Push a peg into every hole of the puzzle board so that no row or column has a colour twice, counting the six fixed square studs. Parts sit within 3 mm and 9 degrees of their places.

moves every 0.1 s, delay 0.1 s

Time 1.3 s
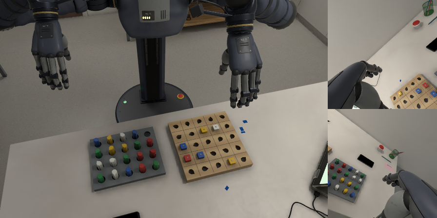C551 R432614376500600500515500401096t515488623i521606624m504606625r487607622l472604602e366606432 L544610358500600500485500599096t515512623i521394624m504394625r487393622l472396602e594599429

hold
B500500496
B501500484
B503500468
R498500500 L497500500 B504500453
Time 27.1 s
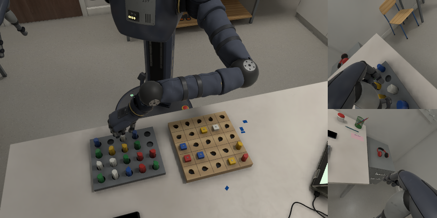C551 R382614407500600500471500404096t515488623i521606624m504606625r487607622l472604602e346606486 L465676365501600500599499512019t515477624i515429625m506456574r490460566l478461560e563631392

L499503501500501500500
hold
hold
L501504500t500496500i500503500
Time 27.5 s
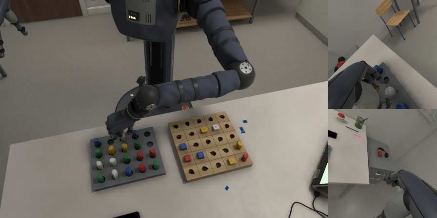C551 R382614407500600500471500404096t515488623i521606624m504606625r487607622l472604602e346606486 L464678365500600500600500509019t515477624i515429625m506456574r490460566l478461560e563632392

L501509501t500495500i500504500
L501510501
L500508500t500496500i500504500
L500505500t500496500i500504500
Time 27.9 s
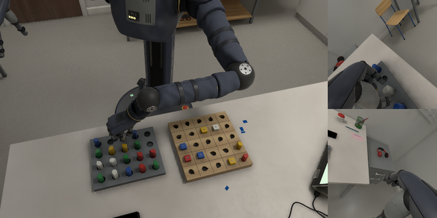C551 R382614407500600500471500404096t515488623i521606624m504606625r487607622l472604602e346606486 L465681365500600500600500509013t515473624i515432625m506456574r490460566l478461560e563633392

Lt500496500i500504500
Lt500496500i501504500
L500500500t500496500i501504500
Lt499496500i500504500
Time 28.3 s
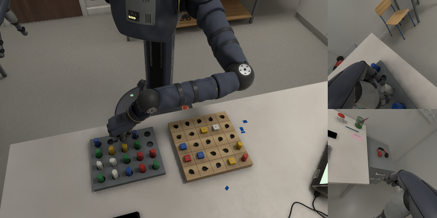C551 R382614407500600500471500404096t515488623i521606624m504606625r487607622l472604602e346606486 L464682365500600500600500509006t515468624i516437625m506456574r490460566l478461560e563634392

L500499500t500499500i500501500
L500492500500497501500t501495498i501505498m500500499r500499499l500499499
L501484500500493501500t502489496i502511496m500500497r500500497l501500497
L504475500500488500500t502486495i502513495l501499497
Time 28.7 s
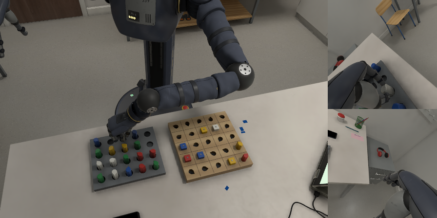C551 R382614407500600500471500404096t515488623i521606624m504606625r487607622l472604602e346606486 L464680365500600500599500513004t515467624i516439625m506456574r490460566l478461559e564632392

L509471501500484500500t501487496i501512496m500500497r500500497
L519474501500483500500m500500497r500500497l501500497
L530482501500482500500m500500497r500500497l500500498
L537489501500482499500m500500497r500500497l500500498e531489513
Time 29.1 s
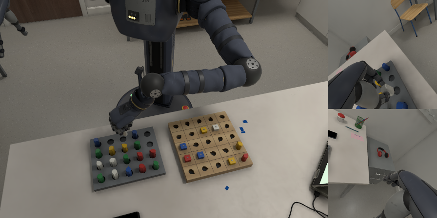C551 R382614407500600500471500404096t515488623i521606624m504606625r487607622l472604602e346606486 L471669366500600500593500536003t515466624i516439625m506456570r490460562l479460555e572628394

L540495501500482500500m500500497r500500497l500500498e534489517
L541499501500482500500
L541500502501483499500m500500497r500499498l500499498
L541500502501483499500
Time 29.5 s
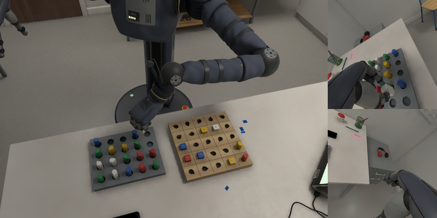C551 R382614407500600500471500404096t515488623i521606624m504606625r487607622l472604602e346606486 L488667366500600500580501560003t515466624i516439625m506456567r491460559l479460553e587624403

L541500501500482500500m500500497r499499498
L542501501500482500500
L542500502500483500500m500499498r499499499l500499499
L541500502500483499500
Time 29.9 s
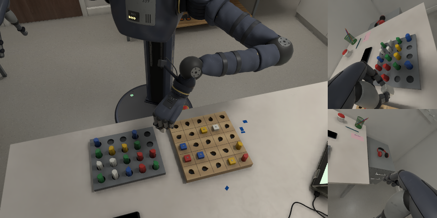C551 R382614407500600500471500404096t515488623i521606624m504606625r487607622l472604602e346606486 L506667367499600500561500579004t515466624i516439625m507456563r490459557l479459552e599620415

L541500501500482499500
L541500501500482500500r500498499
L541500501500482500500
L541500502501482500500
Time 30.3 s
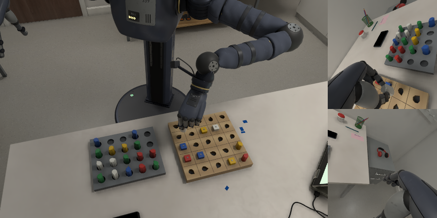C551 R382614407500600500471500404096t515488623i521606624m504606625r487607622l472604602e346606486 L524667368499600499538501593004t515466624i516439625m507455563r490457556l478458551e608615427

L541500501501482499500
L541500501500483499500
L541500501500483500500
L541500502500482500500
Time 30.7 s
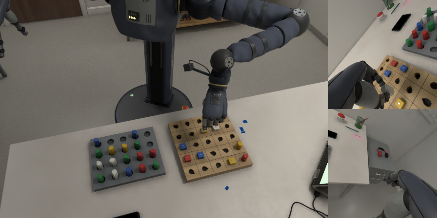C551 R382614407500600500471500404096t515488623i521606624m504606625r487607622l472604602e346606486 L543667368500600500512500599004t515466624i516439625m507455563r490457556l478458551e614608439

L541501502500482499500
L539504501500482499500
L535507501500482500500
L527512501500482500500
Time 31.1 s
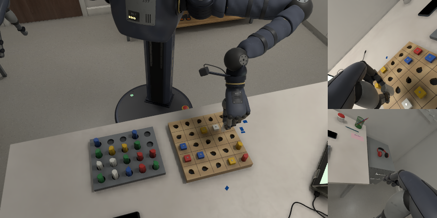C551 R382614407500600500471500404096t515488623i521606624m504606625r487607622l472604602e346606486 L558668369500600500488500599004t515466624i516439625m507455563r490457556l478458551e616604446

L517517501500483500500
L508516500500487499500
L502513500500492499500
L499507500500496500500
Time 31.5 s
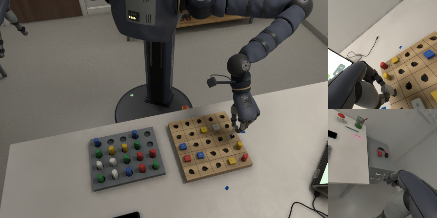C551 R382614407500600500471500404096t515488623i521606624m504606625r487607622l472604602e346606486 L567675369500600500463500593004t515466624i516439625m507455563r490457556l478458551e615604445

L500502500
hold
hold
L499502501499500499500
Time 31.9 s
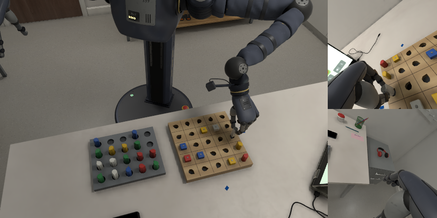C551 R382614407500600500471500404096t515488623i521606624m504606625r487607622l472604602e346606486 L566676369500600500461500592004t515466624i516439625m507455563r490457556l478458551e615605444

L499503501498500498500
L499504501498500499500
L499504501
L500505500
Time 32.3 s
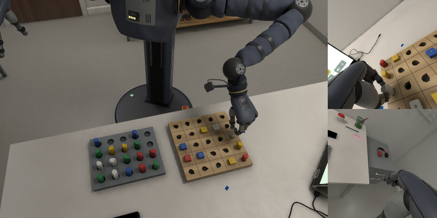C551 R382614407500600500471500404096t515488623i521606624m504606625r487607622l472604602e346606486 L566677370501600497461503592004t515466624i516439625m507455563r490457556l478458551e615605444

L500504500
L500502500
hold
L500500500
hold
L500501500
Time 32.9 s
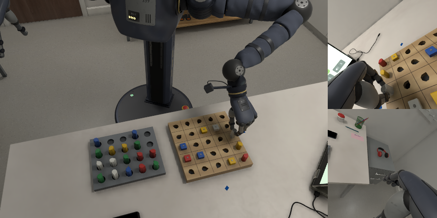C551 R382614407500600500471500404096t515488623i521606624m504606625r487607622l472604602e346606486 L566679370501600497461503592004t515466624i516439625m507455563r490457556l478458551e615605443

L500503500
L500505500
L500506500
L500506500
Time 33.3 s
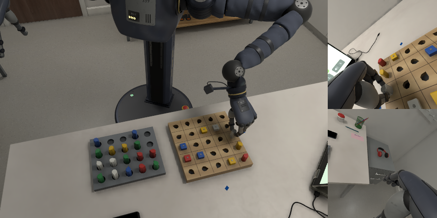C551 R382614407500600500471500404096t515488623i521606624m504606625r487607622l472604602e346606486 L566680369501600497461503592004t515466624i516439625m507455563r490457556l478458551e615606443

hold
hold
Lt501490497i502509497
L500500500t500497499i500503499
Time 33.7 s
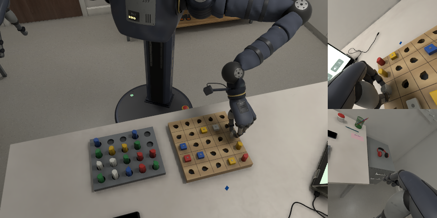C551 R382614407500600500471500404096t515488623i521606624m504606625r487607622l472604602e346606486 L566681369501600497461503592004t515466624i516439625m507455563r490457556l478458551e615606442

L500499500t500501500i500499500
L500496500t500502500i500498500
L499487500502501500500t500503500i500497500
L495478500503503501500t500504500i500496500
L480478500502506501500t500508500i500494500m500501505r500502504l501502502
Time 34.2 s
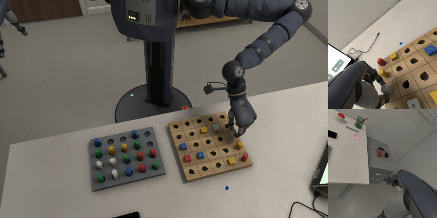C551 R382614407500600500471500404096t515488623i521606624m504606625r487607622l472604602e346606486 L566677370501600499462501592009t515469624i516436625m507455563r490457556l478458551e615605444

L465484500501509500500m500501506r500501504l500502505
L454492499500510500500i499496500m500500506r500502507l501502505
L448498499500510500500t500502500m500500506r500500504l500501502
L447500500500509500500m500501505r500500503l500500502e481522460
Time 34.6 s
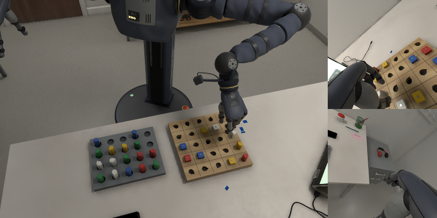C551 R382614407500600500471500404096t515488623i521606624m504606625r487607622l472604602e346606486 L550672369500600500474500597018t515476624i515430625m507456569r490459562l479461556e611613433

L447500500500509500500r500500502l500500502
L446499499500510500500r500500502
L446501500500510500500m500500501r500500502l501500502
L447501500500509501500
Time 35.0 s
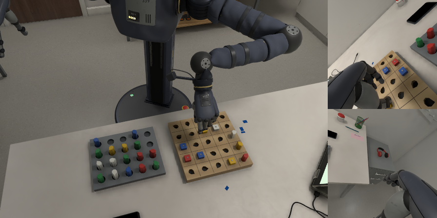C551 R382614407500600500471500404096t515488623i521606624m504606625r487607622l472604602e346606486 L526672369501600500488500599019t515477624i515429625m507457573r490459564l478461558e599622415

L447500500500509501500r500501501
L447500500500510500500r500501501l500500501
L447500500500510500500e458510470
L447501500500510500500
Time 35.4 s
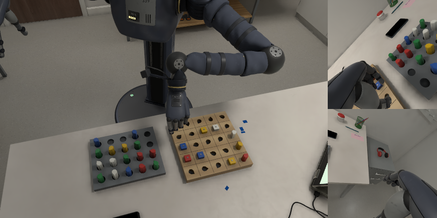C551 R382614407500600500471500404096t515488623i521606624m504606625r487607622l472604602e346606486 L503672369501600500503500600019t515477624i515429625m507457574r490460566l479461559e582629400

L448501500500509500500
L453505501500509501500
L460508501500509501500
L473512500500508500500
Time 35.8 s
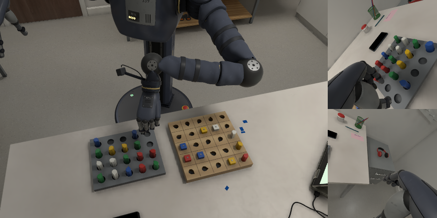C551 R382614407500600500471500404096t515488623i521606624m504606625r487607622l472604602e346606486 L481673369501600500517499599019t515477624i515429625m507457574r490460566l479461560e565633393

L485514500500505500500
L495510500499502501500e498502500
hold
hold
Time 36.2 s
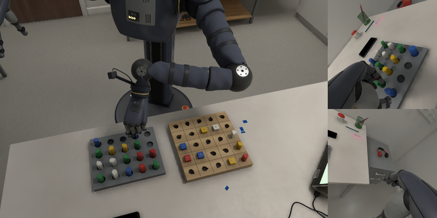C551 R382614407500600500471500404096t515488623i521606624m504606625r487607622l472604602e346606486 L475678369501600500523500597019t515477624i515429625m507457574r490460566l479461560e562634392

hold
L500504501t500497500i500503500
L499509502501500500500t500496500
L499510502i500503500
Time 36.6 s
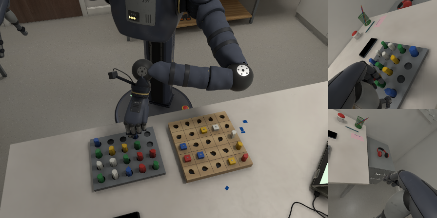C551 R382614407500600500471500404096t515488623i521606624m504606625r487607622l472604602e346606486 L475679369500600500523500597017t515475624i515430625m507457574r490460566l479461560e562635392

L500508501t500497500i500504500
L500505500t500497500
Lt500497500i500504500
Lt500497500i500504500
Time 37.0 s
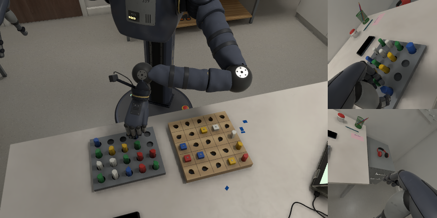C551 R382614407500600500471500404096t515488623i521606624m504606625r487607622l472604602e346606486 L475682369500600501523499597011t515471624i515434625m507457574r490460566l479461560e562636393

Lt500497500i500504500
Lt500497500i500504500
L500498500t500497500i501504500
L500489500500503500500t500501500i500501500
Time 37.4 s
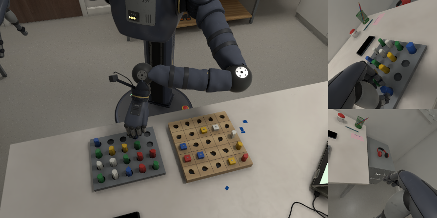C551 R382614407500600500471500404096t515488623i521606624m504606625r487607622l472604602e346606486 L475682369500600501523499597006t515468624i515438625m507457574r490460566l479461560e562636393

L502478500500506500500t501496499i501504499r500500499l500500499
L510470501500509500500t501490497i501509497m500500497r500500497l501500497
L520468502500512500500t501486496i502513496
L533476504500514501500m500500497r500500497l501499497e542478515
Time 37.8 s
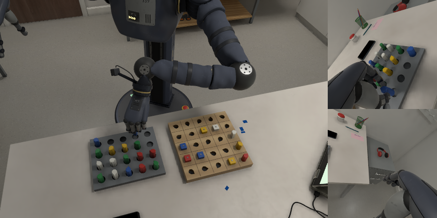C551 R382614407500600500471500404096t515488623i521606624m504606625r487607622l472604602e346606486 L478672370500600500533499594004t515467624i516439625m507457572r490460564l479461558e569630393

L544487506500514500500t501487496i502513496m500500497r500500497l501500497
L550495506500514500500m500500497r500500497l500500498
L550498506501514500500m500500497r500500497l500500498
L550499507501514500500m500500497r500500497l500500498
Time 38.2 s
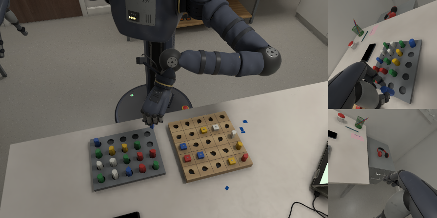C551 R382614407500600500471500404096t515488623i521606624m504606625r487607622l472604602e346606486 L497667372500600500552500585003t515467624i516440625m507456568r490460561l479461555e593622408

L550500507500514500500
L551500506500514501500m500500497r500499498l500499498
L551500506501514501500
L551500506500514500500
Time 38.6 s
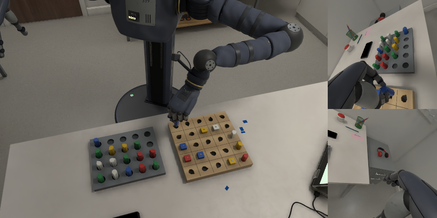C551 R382614407500600500471500404096t515488623i521606624m504606625r487607622l472604602e346606486 L516667375500600500567500574003t515467624i516440625m507456566r490460558l479460553e607615424

L550500506500514500500m500499498r500499499l500499499
L550500506500514500500
L551500506500514500500
L550502506501515500500r499499499
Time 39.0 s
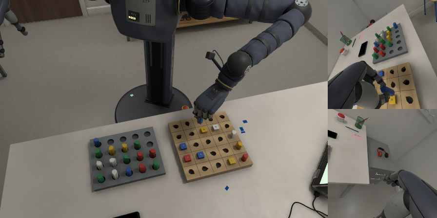C551 R382614407500600500471500404096t515488623i521606624m504606625r487607622l472604602e346606486 L541667378500600500582500557004t515467624i516440625m507455563r490459557l478459551e616603448

L547504506501515500500e504495522
L539510505500515500500
L529516504500514500500
L517519502500511499500
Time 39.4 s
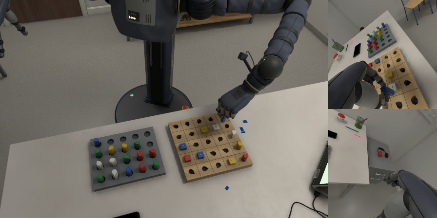C551 R382614407500600500471500404096t515488623i521606624m504606625r487607622l472604602e346606486 L560670380499600500593501538004t515467624i516440625m507455563r490458556l478459551e617602455

L506517501500507499500
L500510500
L499503500500501500500
hold
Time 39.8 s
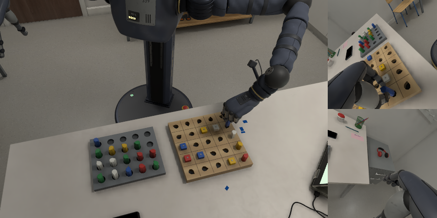C551 R382614407500600500471500404096t515488623i521606624m504606625r487607622l472604602e346606486 L563675381500600500596500529004t515467624i516440625m507455563r490458556l478459551e617603453

hold
L502501501499499501500
L503503501497499502500
L502504501
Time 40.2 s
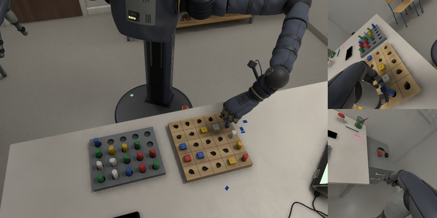C551 R382614407500600500471500404096t515488623i521606624m504606625r487607622l472604602e346606486 L563676381499600499595501530004t515467624i516440625m507455563r490458556l478459551e617602454

L500504501499500501500
L500505500
L500505500
hold
